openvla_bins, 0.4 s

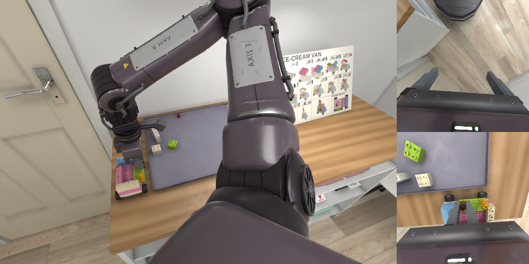R -187 97 580, -1 73 68, 30 66 -69, 14. L -442 267 307, 0 73 68, -45 61 -65, 110. Base. Head -63 43. Camera 545, 0 -73 -68

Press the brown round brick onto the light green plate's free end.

128 128 127 128 128 128 68 128 128 128 128 128 128 255 128 128 128 128 128
